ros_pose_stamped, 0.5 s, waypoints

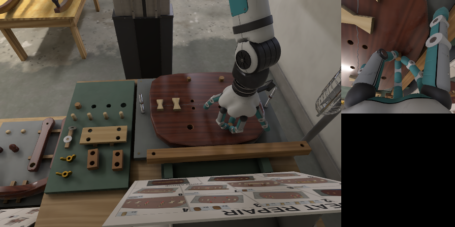R 601 276 911, 1 1 -100, 85 -53 0, 10, tips 0 -12 146, 100 -32 140, 8 11 146, -8 11 146, -90 -29 145. Base. Camera 958 70 1435, -61 4 -79, 6 100 1
pose: {position: {x: 0.6013, y: 0.2761, z: 0.9105}, orientation: {x: -0.874, y: -0.485, z: -0.004, w: 0.002}}
gripper: {position: 0.0101}
thumb: {thumb_x: 0.0000, thumb_y: -0.0118, thumb_z: 0.1464}
index: {index_x: 0.1001, index_y: -0.0321, index_z: 0.1400}
middle: {middle_x: 0.0084, middle_y: 0.0111, middle_z: 0.1458}
ring: {ring_x: -0.0081, ring_y: 0.0106, ring_z: 0.1464}
little: {little_x: -0.0896, little_y: -0.0292, little_z: 0.1448}
base: {forward: 0.0000, left: 0.0000, turn_left: 0.000}

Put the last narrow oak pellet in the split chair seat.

pose: {position: {x: 0.6011, y: 0.2759, z: 0.9130}, orientation: {x: -0.874, y: -0.485, z: -0.005, w: 0.002}}
gripper: {position: 0.0000}
thumb: {thumb_x: 0.0000, thumb_y: -0.0005, thumb_z: 0.1398}
index: {index_x: 0.0991, index_y: -0.0321, index_z: 0.1400}
middle: {middle_x: 0.0019, middle_y: 0.0033, middle_z: 0.1402}
ring: {ring_x: -0.0001, ring_y: 0.0026, ring_z: 0.1404}
little: {little_x: -0.0900, little_y: -0.0294, little_z: 0.1448}
